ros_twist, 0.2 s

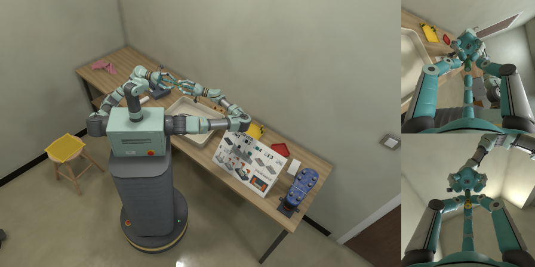R 425 -226 407, 31 95 10, -78 20 59, 8, tips 0 -13 146, 11 6 147, -10 6 146. L 441 -180 412, -33 -94 -11, 7 -14 99, 33, tips 0 25 147, 21 -12 147, -21 -12 147. Base. Camera -883 -228 1429, 66 -8 -75, -6 -100 5

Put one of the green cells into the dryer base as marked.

right_twist: {linear: {x: 0.000, y: 0.000, z: 0.000}, angular: {x: 0.00, y: 0.00, z: 0.00}}
right_gripper: {position: 0.000}
right_thumb: {thumb_x: 0.000, thumb_y: 0.000, thumb_z: 0.000}
right_index: {index_x: 0.000, index_y: 0.000, index_z: 0.000}
right_middle: {middle_x: 0.000, middle_y: 0.000, middle_z: 0.000}
left_twist: {linear: {x: -0.006, y: -0.019, z: -0.005}, angular: {x: 0.00, y: 0.00, z: 0.00}}
left_gripper: {position: 0.034}
left_thumb: {thumb_x: 0.000, thumb_y: 0.000, thumb_z: 0.000}
left_index: {index_x: 0.000, index_y: 0.000, index_z: 0.000}
left_middle: {middle_x: 0.000, middle_y: 0.000, middle_z: 0.000}
cmd_vel: {linear: {x: 0.000, y: 0.000}, angular: {z: 0.00}}
